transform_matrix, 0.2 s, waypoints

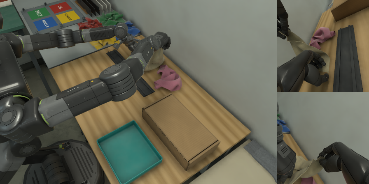R 726 -19 162, 37 21 -91, 78 46 42, 0, tips 17 48 121, 27 55 126, 4 52 124, -13 48 122, -28 50 110. L 648 57 17, 1 -2 -100, -58 81 -2, 26, tips 15 -26 124, 21 -68 125, 4 -67 125, -12 -68 122, -27 -70 109. Base. Camera 152 -715 841, 35 55 -76, 84 -54 0
right matrix: -0.502 0.783 0.367 0.726 0.865 0.455 0.211 -0.019 -0.002 0.424 -0.906 0.162; gripper: 0.000; thumb: 0.017 0.048 0.121; index: 0.027 0.055 0.126; middle: 0.004 0.052 0.124; ring: -0.013 0.048 0.122; little: -0.028 0.050 0.110
left matrix: -0.815 -0.579 0.011 0.648 -0.580 0.815 -0.018 0.057 0.001 -0.021 -1.000 0.017; gripper: 0.026; thumb: 0.015 -0.026 0.124; index: 0.021 -0.068 0.125; middle: 0.004 -0.067 0.125; ring: -0.012 -0.068 0.122; little: -0.027 -0.070 0.109
base: 0.000 0.000 0.000

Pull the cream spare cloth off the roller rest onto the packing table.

right thumb: 0.019 0.070 0.109; index: 0.020 0.038 0.118; middle: 0.004 0.045 0.121
left matrix: -0.815 -0.579 0.011 0.648 -0.580 0.815 -0.018 0.057 0.001 -0.021 -1.000 0.010; index: 0.021 -0.067 0.126; middle: 0.004 -0.068 0.125; little: -0.027 -0.071 0.109
base: 0.000 0.001 0.000
